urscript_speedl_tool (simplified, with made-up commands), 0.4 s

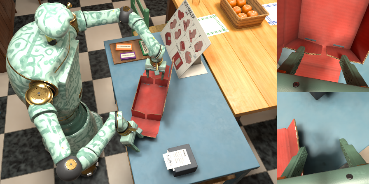R -3 1155 508, 48 86 -14, -22 -4 -98, 69. L 91 1130 911, 1 100 -1, -98 1 21, 74. Base. Camera 1213, 0 82 58, 100 1 0

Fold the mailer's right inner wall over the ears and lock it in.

right: speedl(in_tool([0.053, -0.116, -0.093, 0.05, 0.01, 0.03]), a=5)
right: rq_move(94)
left: speedl(in_tool([0.000, 0.000, 0.000, 0.00, 0.00, 0.00]), a=5)
left: rq_move(80)
set_base([0.000, 0.000, 0.000])
